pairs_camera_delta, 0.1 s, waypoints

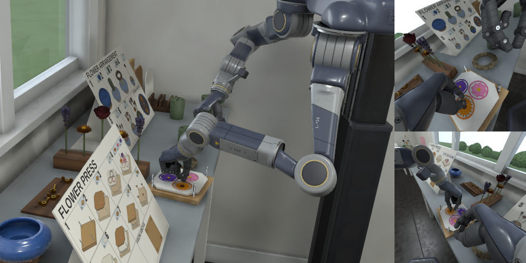R 45 12 1590, 14 99 -5, -88 10 -46, 3, tips 15 38 124, 24 56 125, 6 55 125, -10 40 66, -22 39 60. L -46 128 1511, 8 84 54, 75 30 -59, 0, tips 15 -38 125, 16 -55 126, 6 -43 74, -10 -40 66, -22 -39 60. Base. Camera 730, 9 -93 -37

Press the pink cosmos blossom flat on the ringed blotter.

R: position x=+0 y=+0 z=+0 rotation rx=-0.2 ry=-0.1 rz=+0.0 grip=-1 thumb thumb_x=+0 thumb_y=+0 thumb_z=+0 index index_x=+0 index_y=+0 index_z=+0 middle middle_x=+0 middle_y=-1 middle_z=+0 ring ring_x=+1 ring_y=+0 ring_z=+0 little little_x=+1 little_y=+0 little_z=+0 | L: position x=+11 y=-7 z=+21 rotation rx=-0.8 ry=-2.3 rz=+0.3 thumb thumb_x=+0 thumb_y=+0 thumb_z=+0 index index_x=+0 index_y=+0 index_z=+0 middle middle_x=+0 middle_y=+0 middle_z=+0 little little_x=+0 little_y=+0 little_z=+0 | base forward=+0 left=+0 turn_left=+0.0
